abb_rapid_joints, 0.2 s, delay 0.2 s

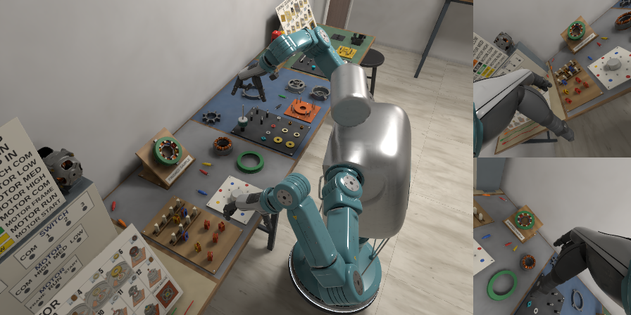R joints 148 11 -86 84 95 -96 73, 506 1 337, 0 0 -100, 100 0 0, 71, tips 15 -12 123, 16 105 124, 6 44 79. L joints -53 78 122 122 102 -103 22, 345 451 251, 0 0 -100, -100 0 0, 96, tips 15 12 123, 21 -106 124, 4 -106 125. Torso joints 167. Base. Camera 186 977 1062, 24 -66 -71, -94 -35 0
T_ROB_R: MoveAbsJ [147.9,11.1,-85.5,83.7,94.9,-96.1,73.1], vmax, fine, tool0;
T_ROB_R: g_MoveTo 71.5;
T_ROB_R: Set_thumb [15.2,-12.2,123.0];
T_ROB_R: Set_index [15.9,104.8,124.1];
T_ROB_R: Set_middle [6.1,43.8,78.9];
T_ROB_L: MoveAbsJ [-53.0,77.9,122.1,121.6,101.9,-102.8,21.7], vmax, fine, tool0;
T_ROB_L: g_MoveTo 96.0;
T_ROB_L: Set_thumb [15.1,12.0,123.1];
T_ROB_L: Set_index [21.2,-105.7,124.2];
T_ROB_L: Set_middle [4.1,-106.2,125.3];
Set_torso [167.1];
Set_base [0.0,0.0,0.0];

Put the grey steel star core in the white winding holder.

T_ROB_R: MoveAbsJ [146.4,12.7,-86.2,85.1,93.7,-95.1,72.7], vmax, fine, tool0;
T_ROB_R: g_MoveTo 71.8;
T_ROB_R: Set_thumb [15.0,-12.0,123.1];
T_ROB_R: Set_index [15.9,105.6,124.2];
T_ROB_R: Set_middle [6.1,43.8,73.9];
T_ROB_L: MoveAbsJ [-53.0,78.0,122.1,121.6,101.9,-102.8,21.8], vmax, fine, tool0;
